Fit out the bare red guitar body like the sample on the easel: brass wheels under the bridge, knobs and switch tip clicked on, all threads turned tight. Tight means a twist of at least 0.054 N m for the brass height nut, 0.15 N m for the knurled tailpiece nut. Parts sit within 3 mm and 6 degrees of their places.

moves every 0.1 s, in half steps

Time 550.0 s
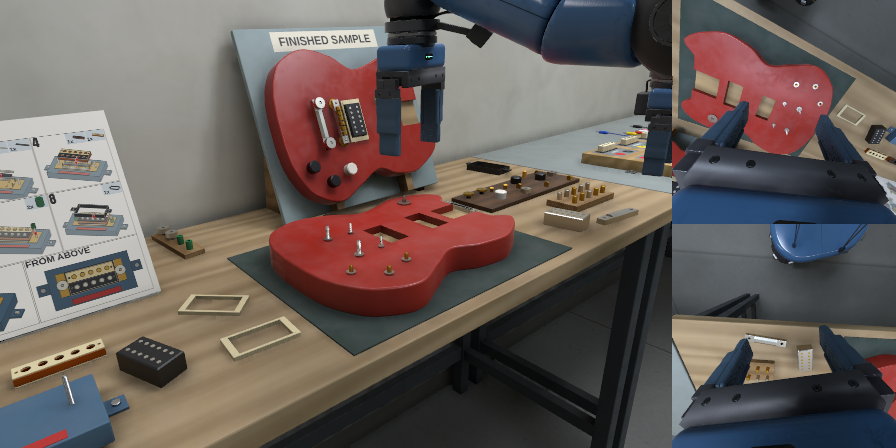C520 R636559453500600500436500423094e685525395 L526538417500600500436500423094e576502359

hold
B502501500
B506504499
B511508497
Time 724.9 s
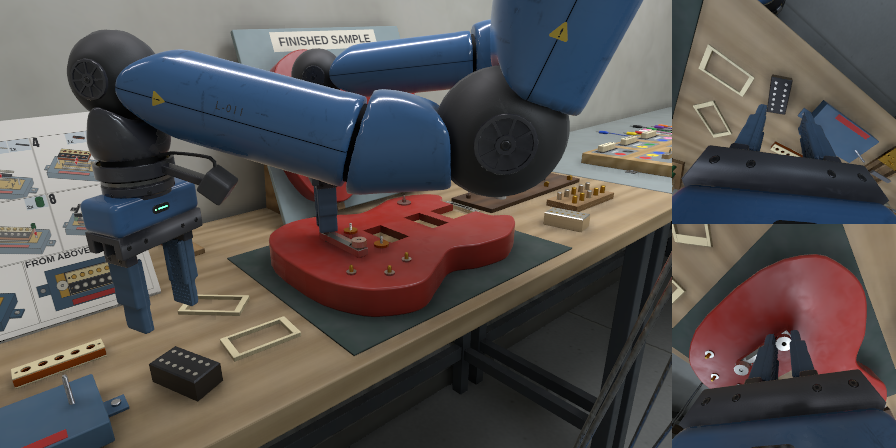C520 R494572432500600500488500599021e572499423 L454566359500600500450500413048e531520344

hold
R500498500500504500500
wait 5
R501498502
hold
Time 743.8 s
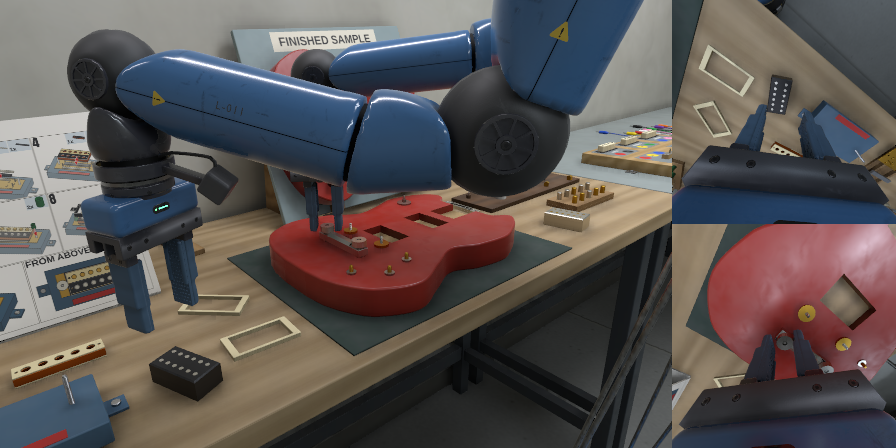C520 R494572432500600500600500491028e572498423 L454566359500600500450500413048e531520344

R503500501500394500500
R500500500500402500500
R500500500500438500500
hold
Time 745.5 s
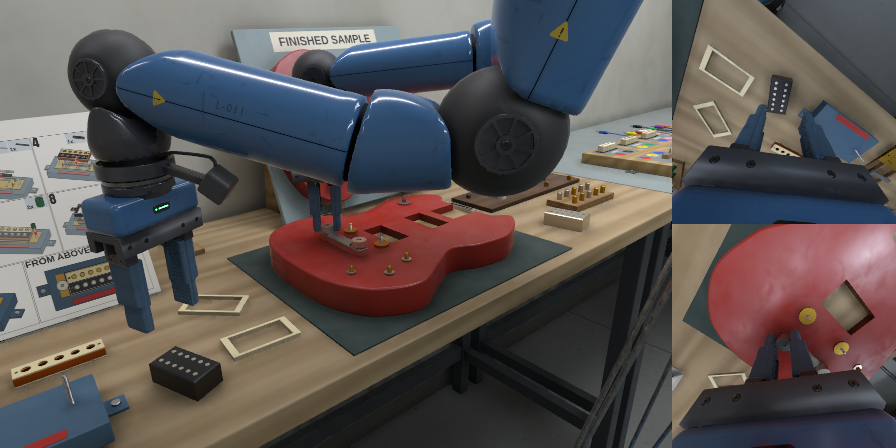C520 R494572432500600500599500488021e572499423 L454566359500600500450500413048e531520344

R499500498500602500500
R499500498500602500500
R499500498500602500500
R497500499500602500500
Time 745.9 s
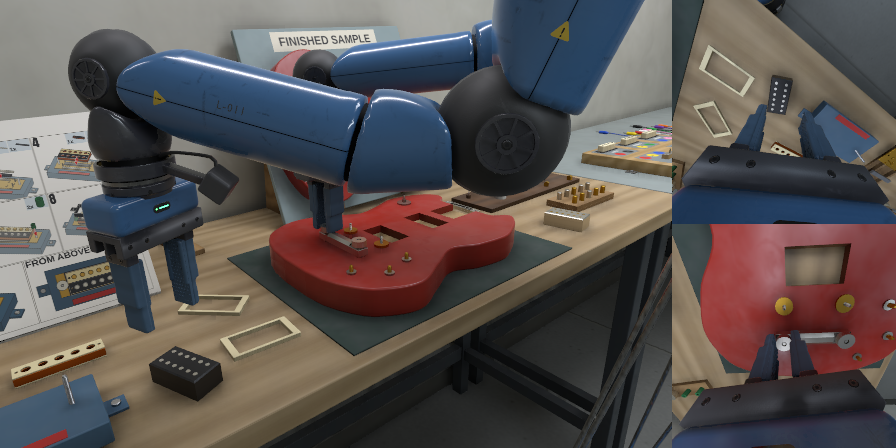C520 R494572432500600500563500422021e572499423 L454566359500600500450500413048e531520344

R497500499500602500500
R497500499500602500500
R497500499500602500500
R498500501500604500500
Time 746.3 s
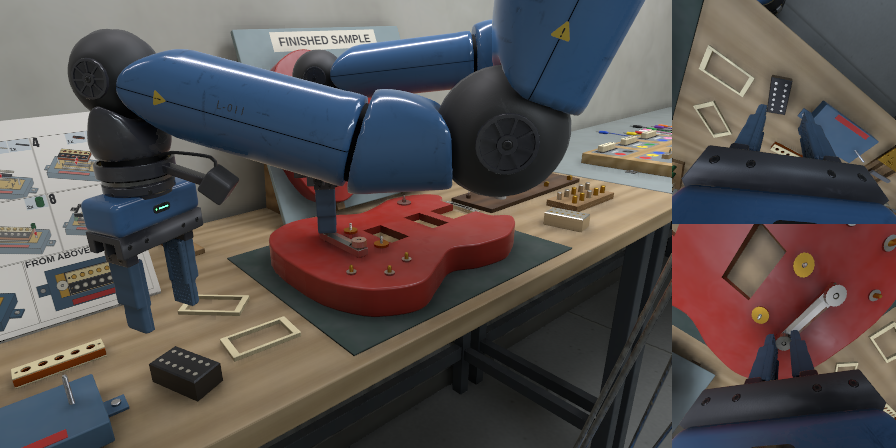C520 R494572432500600500491500400021e572499423 L454566359500600500450500413048e532520343

R498500501500596500500
R500500500500560500500
R500500500500524500500
hold
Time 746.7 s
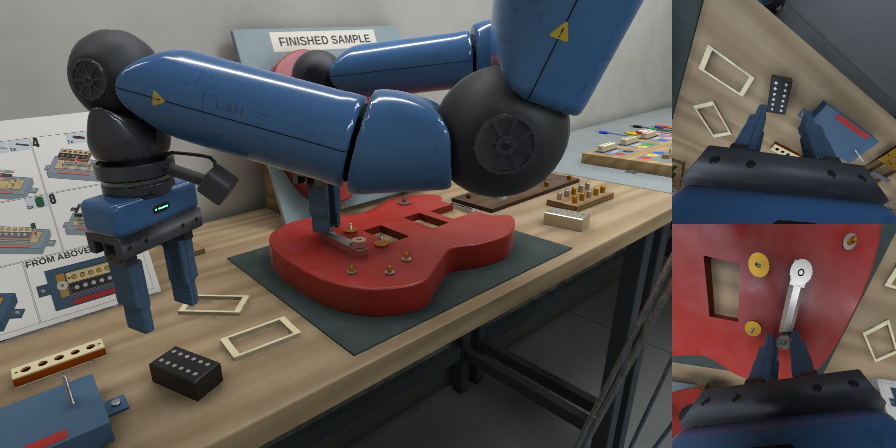C520 R494572432500600500448500415021e572499423 L454566359500600500450500413048e531520344

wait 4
R502500499
hold
hold
R502502499500524500500
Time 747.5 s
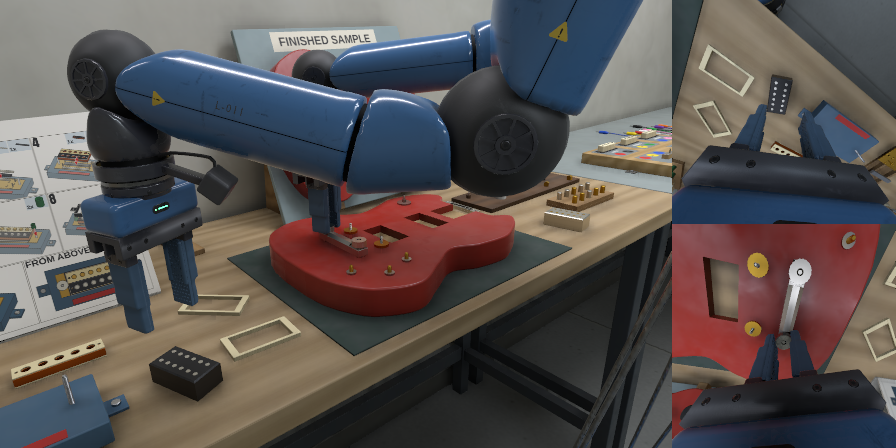C520 R494572432500600500445500416021e572499423 L454566359500600500450500413048e531520344

R502502499500544500500
R502500499500534500500
R500500500
hold
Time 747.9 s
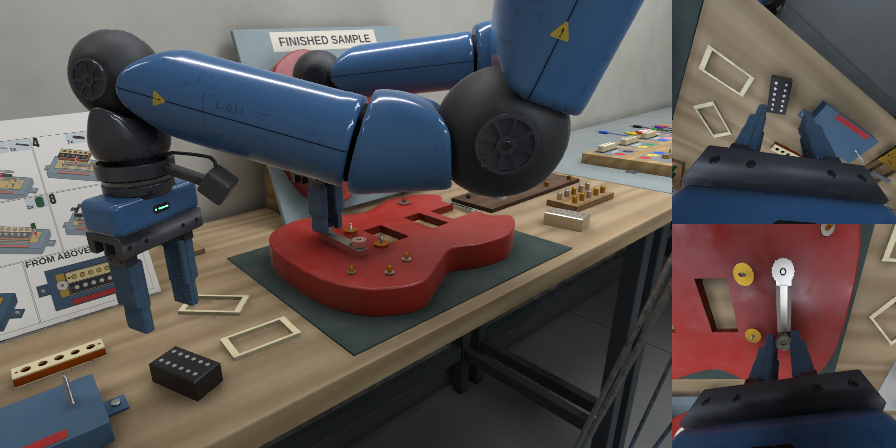C520 R494572432500600500431500428021e572499423 L454566359500600500450500413048e531520343

hold
hold
R500500500500500500510
R500500500500500500508
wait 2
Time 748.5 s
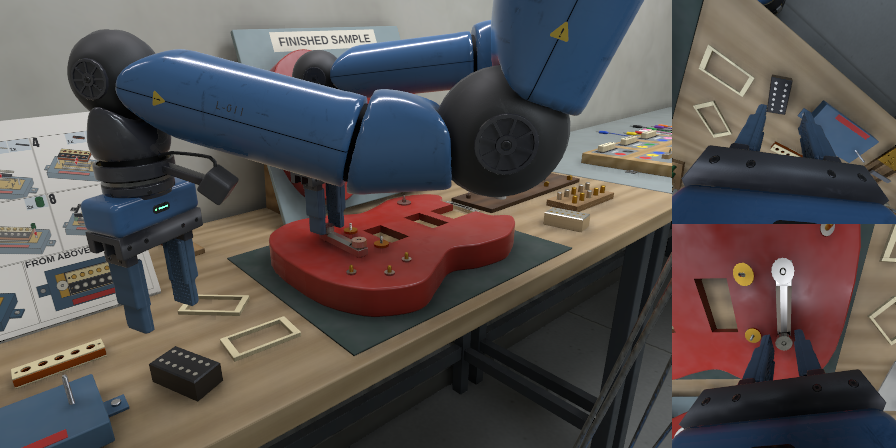C520 R494572432500600500431500428031e572499423 L454566359500600500450500413048e531520343

hold
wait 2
R500500500
hold
hold
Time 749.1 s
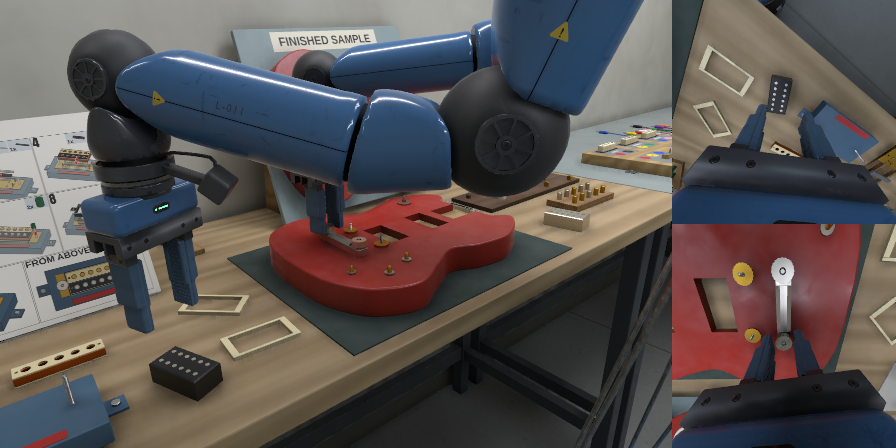C520 R494572432500600500431500428029e572499423 L454566359500600500450500413048e531520344

R501484502
R505472504500502500500
R522476515500504500500
R537488528500504500506
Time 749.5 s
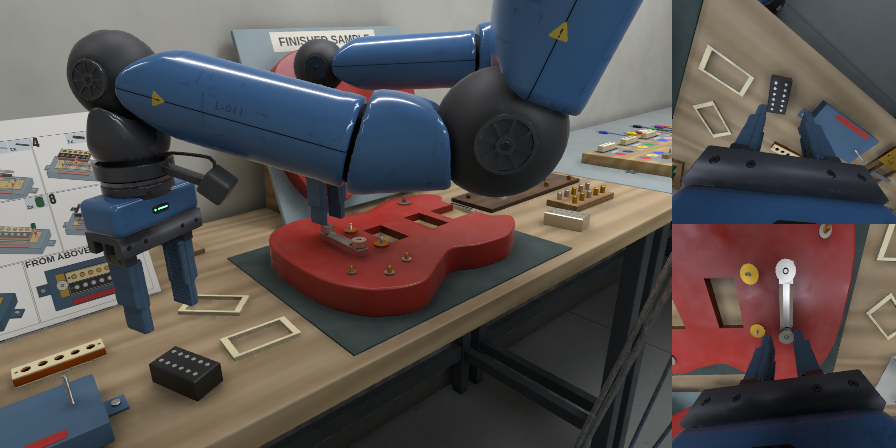C520 R495568433500600500430500429029e575501423 L454566359500600500450500413048e531520344

R558496545500504500500
R573500557
R580502565500504500500
R584500567
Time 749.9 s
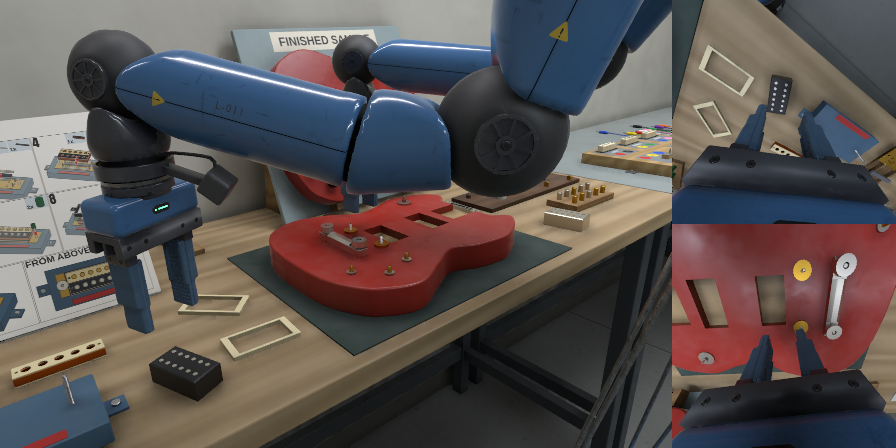C520 R510568445499600500428499431035e589511427 L454566359500600500450500413048e531520344

R584500567502504499500
R584500567
R584500567500504500500
R584500567
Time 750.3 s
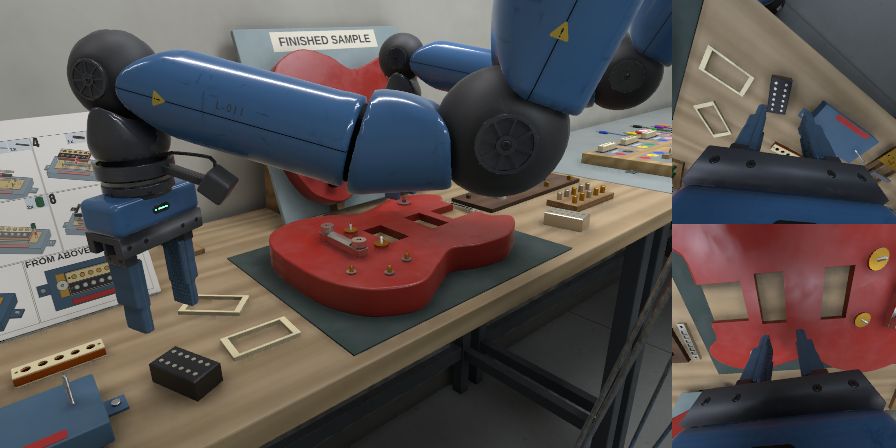C520 R529567460499600500426499433035e603518429 L454566359500600500450500413048e531520344

R583500565501504497500
R583500565501504497500
R584502567500504500500
R584500567
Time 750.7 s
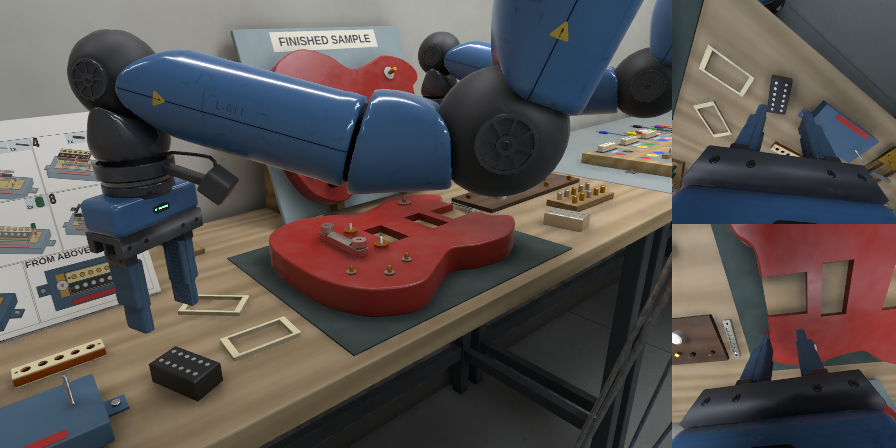C520 R548568475499600499424499435035e614521430 L454566359500600500450500413048e531520344

R584500567502504499500
R583500565
R583500565502504499500
R584500567502504499500
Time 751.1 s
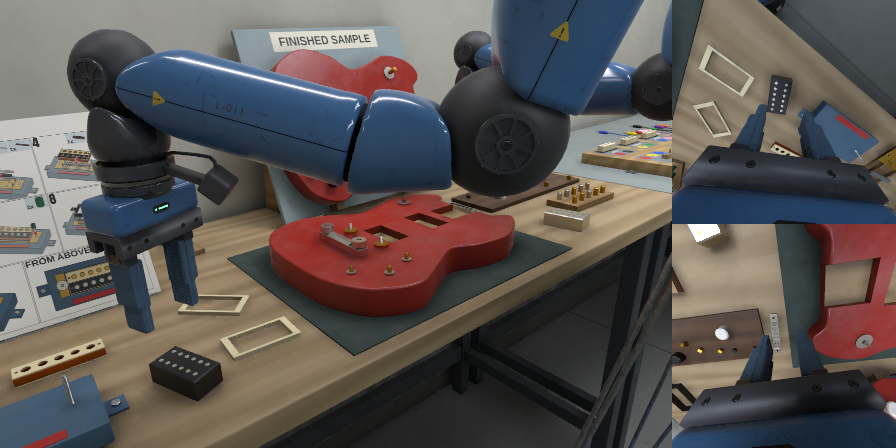C520 R566568489499600500422499437035e621523431 L454566359500600500450500413048e531520343

R582500566501504497500
R578502564499504498500
R568520556500504500500
R555536543502504499500
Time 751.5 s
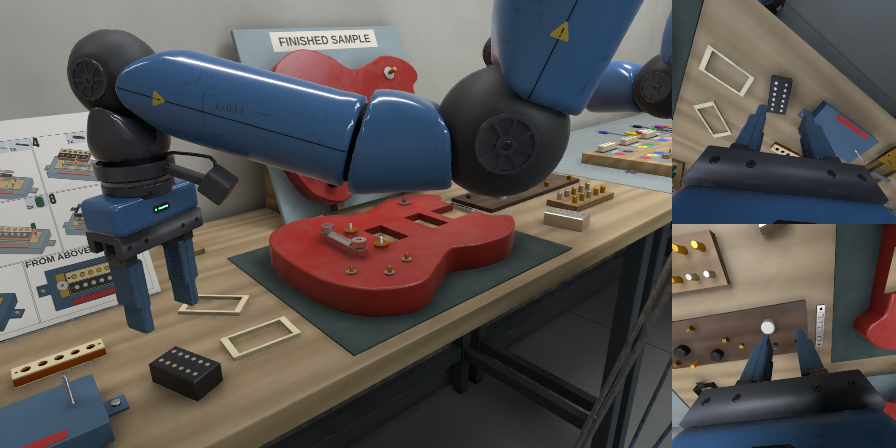C520 R583569503499600499420499440035e624522435 L454566359500600500450500413048e531520343

R533538524502504499500
R511530510
R501520502
R500510500
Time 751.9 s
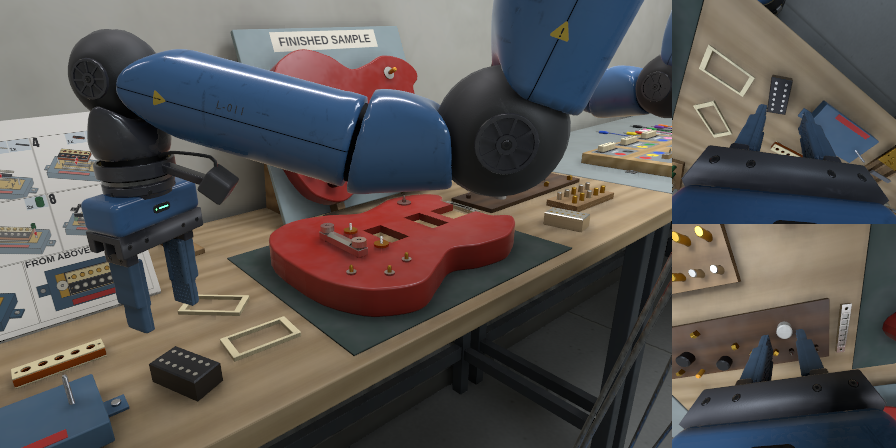C520 R588576506499600500419500441035e625522436 L454566359500600500450500413048e531520344

R499504498500502500500
hold
R500500500
hold
hold
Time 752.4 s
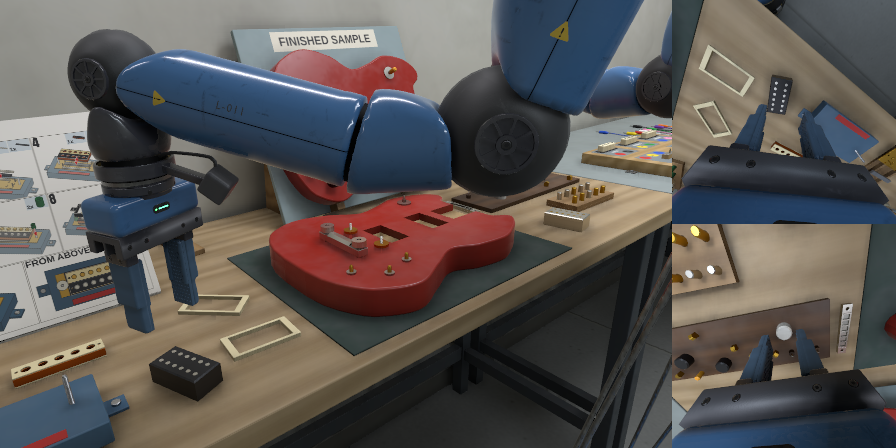C520 R588577506499600500419500442035e625522435 L454566359500600500450500413048e531520344

hold
hold
R500516500
R500534500
R502534499
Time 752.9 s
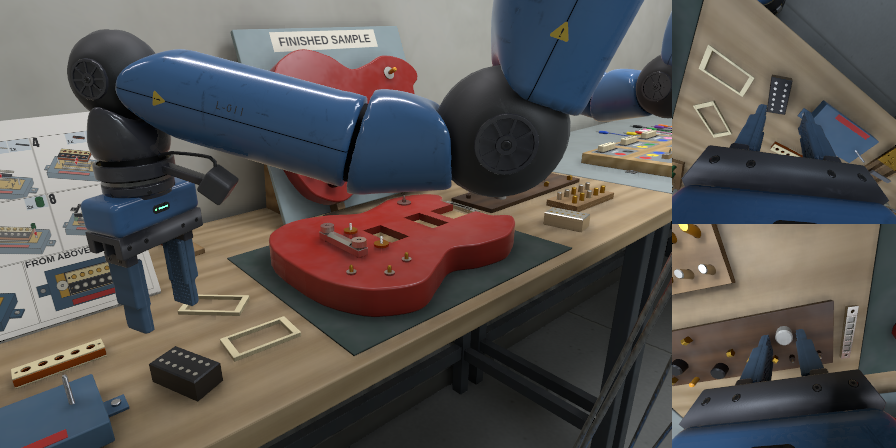C520 R588582506499600500419500442035e625522435 L454566359500600500450500413048e531520344

R500526500
R500518500
R500510500
hold
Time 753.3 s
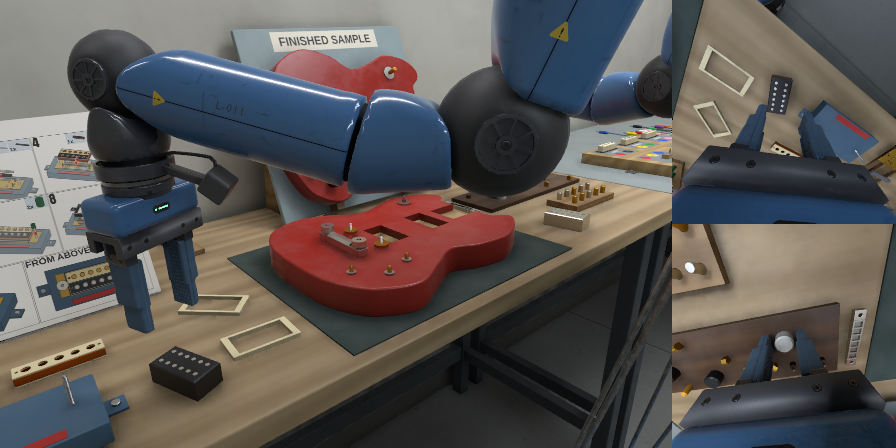C520 R588585506500600500419500442035e625522435 L454566359500600500450500413048e531520344

hold
R500498500500500500480
hold
hold
hold
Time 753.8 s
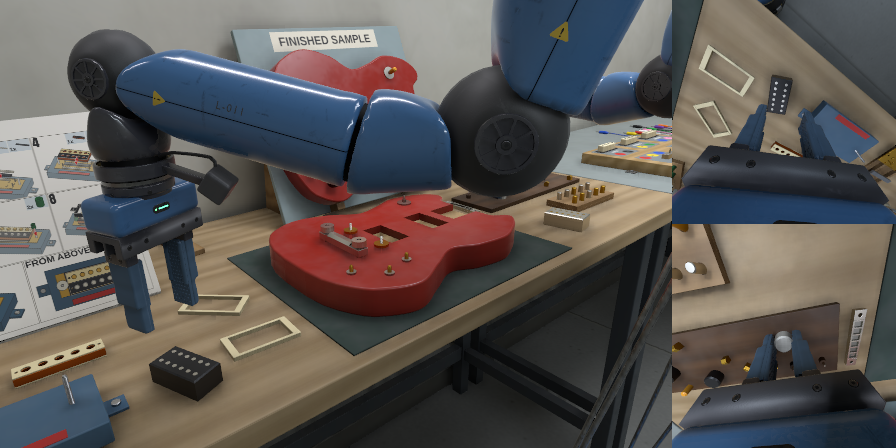C520 R588585506500600500419500442024e625522436 L454566359500600500450500413048e531520344

hold
hold
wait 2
R500486500
R499470498
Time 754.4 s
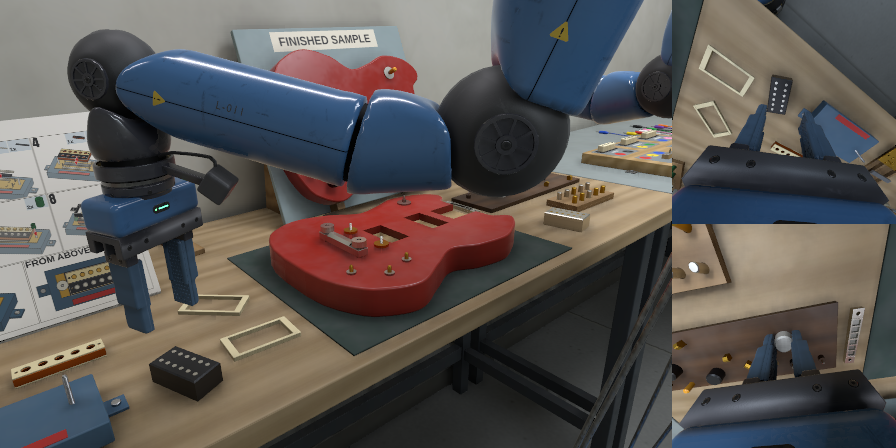C520 R588583506499600500419500442024e625522435 L454566359500600500450500413048e531520344

R498452494
R494438487
R479432468
R462438446
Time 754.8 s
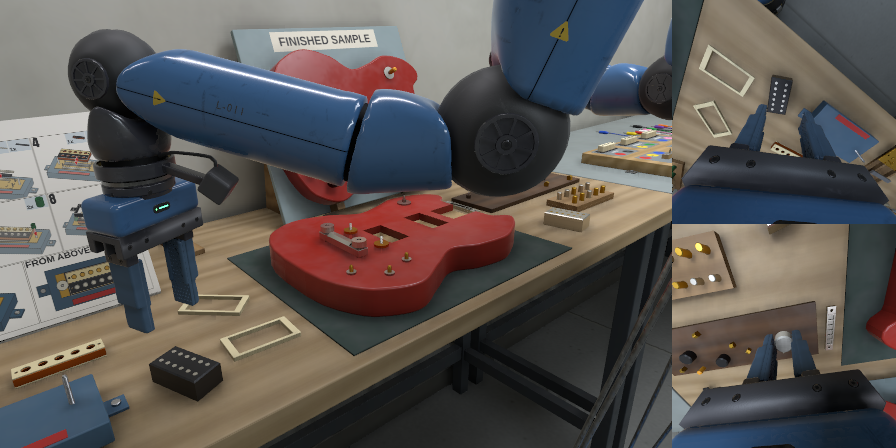C520 R584570501499600500419500442024e625523434 L454566359500600500450500413048e531520344

R450462427
R444486415
R442496411
R442500411
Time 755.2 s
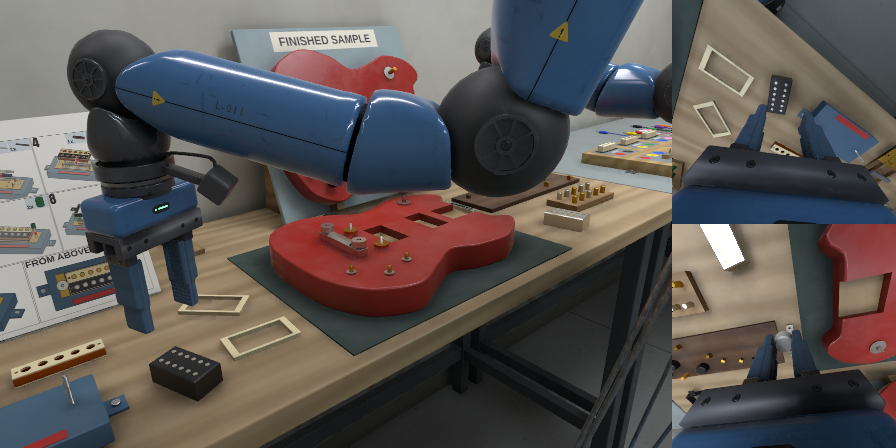C520 R572566483500600500419500442024e626524427 L454566359500600500450500413048e531520344

R441500414
R443502413
R440500412
R440500412500498500500
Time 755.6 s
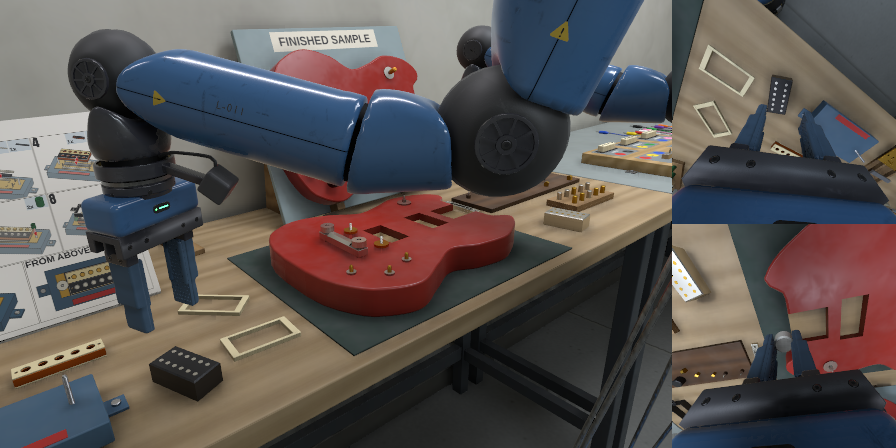C520 R559566464500600501419500442024e626524422 L454566359500600500450500413048e531520344

R440500412
R440502412498500501500
R440502412
R440500412
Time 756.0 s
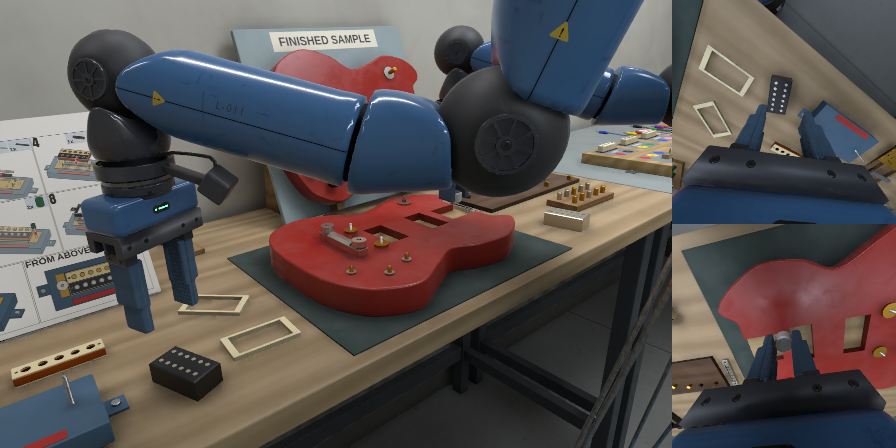C520 R548566447500600501419500441024e622524420 L454566359500600500450500413048e531520344

R440500412
R440500412
R440500412
R440500412
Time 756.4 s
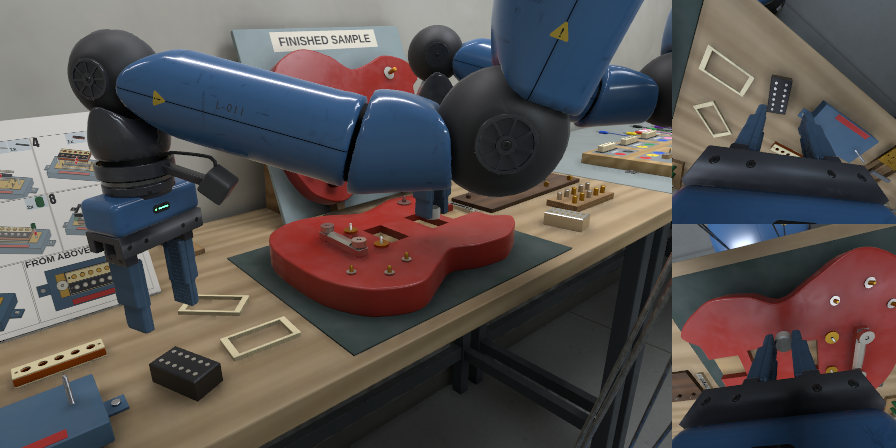C520 R535566428500600501419500441024e613522418 L454566359500600500450500413048e531520344

R444500417
R449500426
R464500445
R478500467
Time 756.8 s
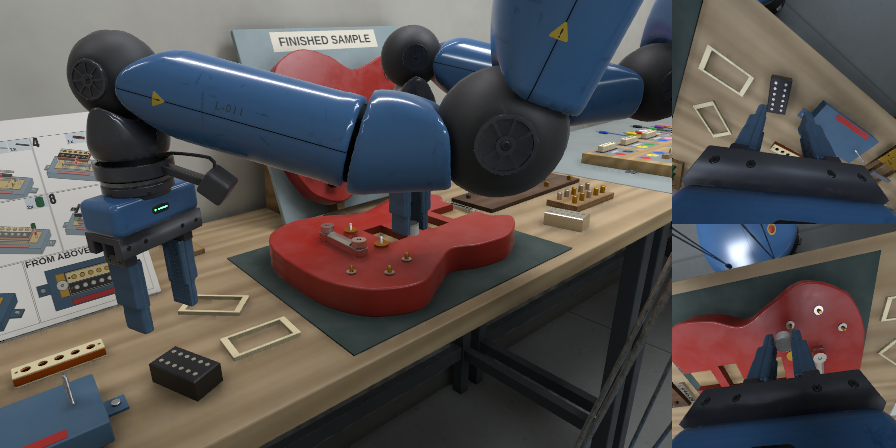C520 R524566411500600500419500441024e604519414 L454566359500600500450500413048e532520344

R489500483
R495498492
hold
hold
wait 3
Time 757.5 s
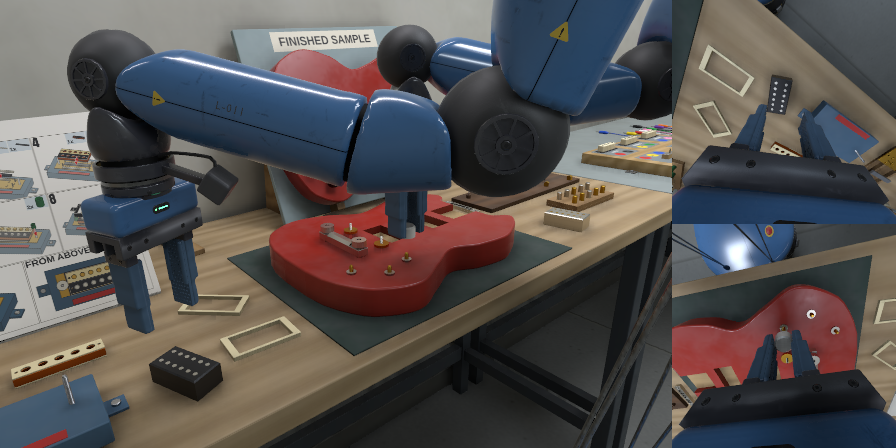C520 R523566410500600500419500441024e602519413 L454566359500600500450500413048e531520344

hold
hold
R500516500
R502530499
R502530499
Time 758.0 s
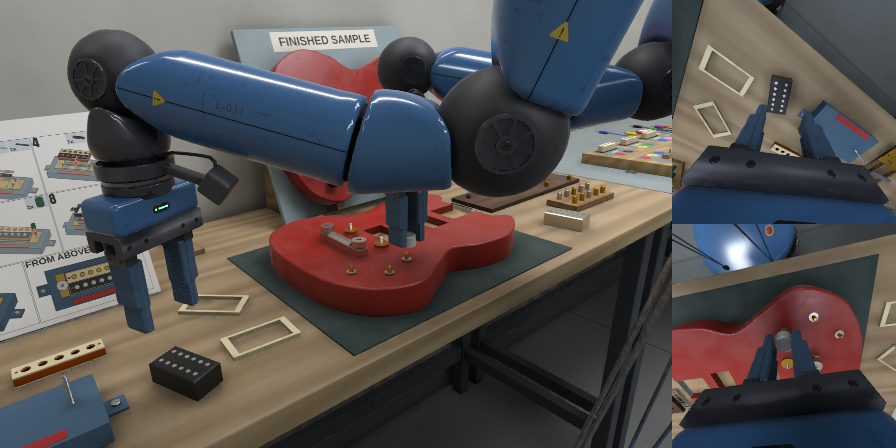C520 R523571410500600500419500441024e602519413 L454566359500600500450500413048e531520344

R500524500
R500518500
R500514500
R500510500
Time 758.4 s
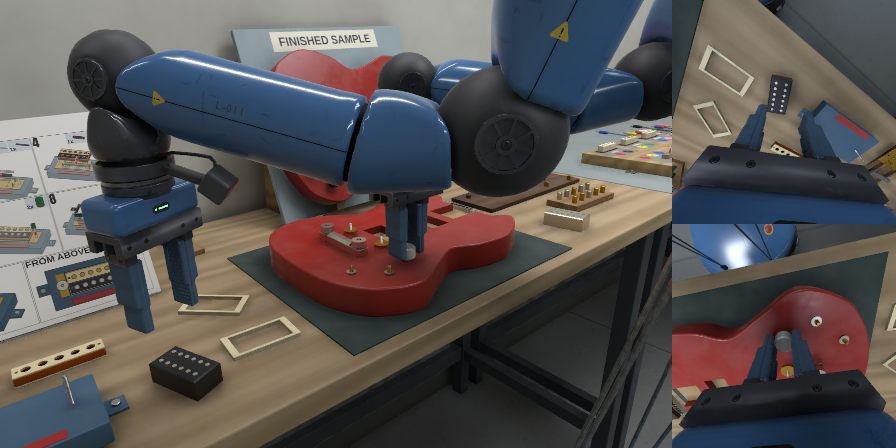C520 R523575410500600500419500441024e603519413 L454566359500600500450500413048e531520344

hold
hold
R500506500
R500510500
hold
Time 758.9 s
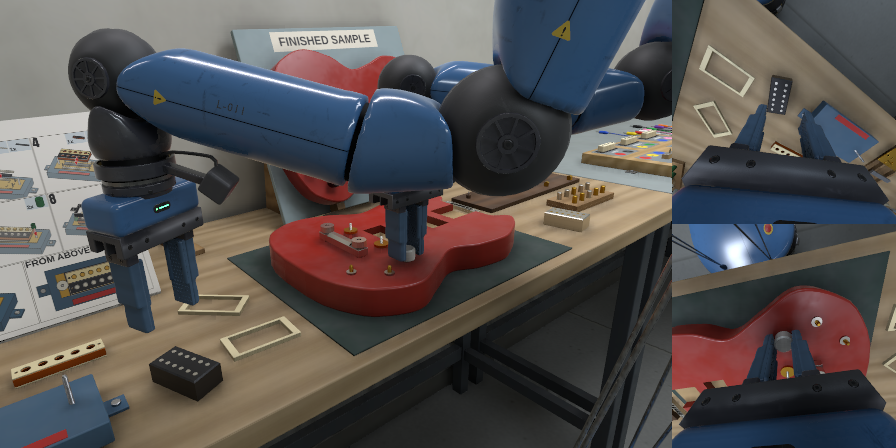C520 R523575410499600500419499441024e603519413 L454566359500600500450500413048e531520344

hold
hold
R502514499
R502516499
hold
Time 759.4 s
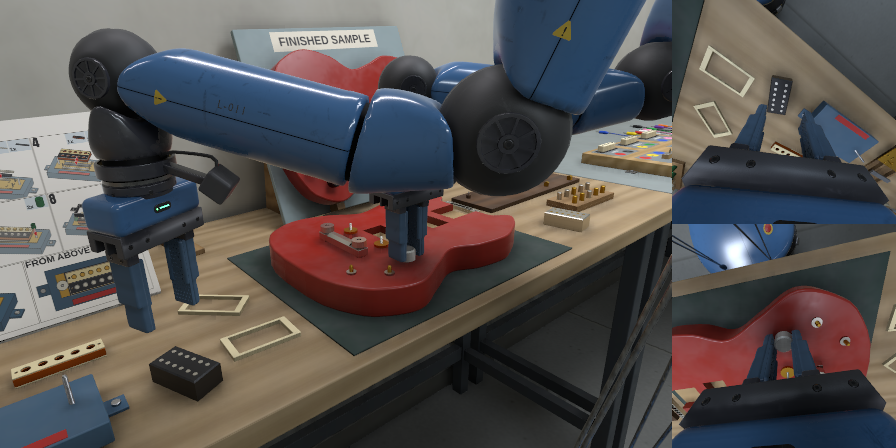C520 R523575409499600500419499441024e603519413 L455566359500600500450500413048e531520344

hold
hold
R500510500
R500506500
R500500500
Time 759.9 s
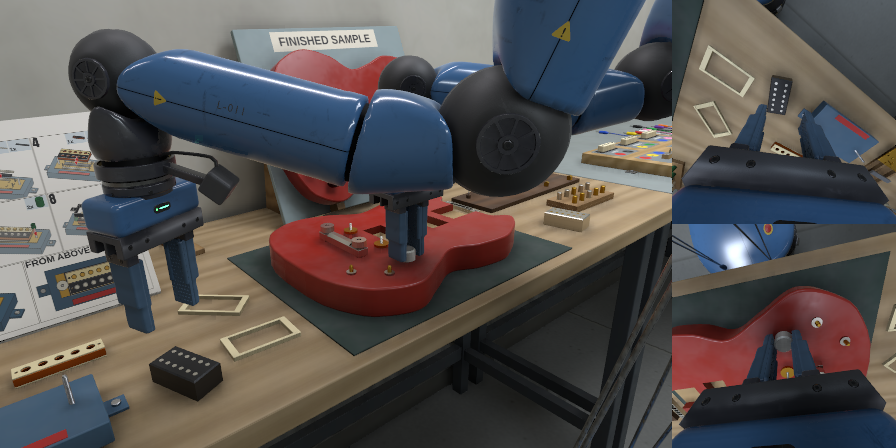C520 R523575409499600500419499441024e603519413 L454566359500600500450500413048e532520344

R500498500
hold
R500496500
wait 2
R500496500502500499510
R500496500502500499509
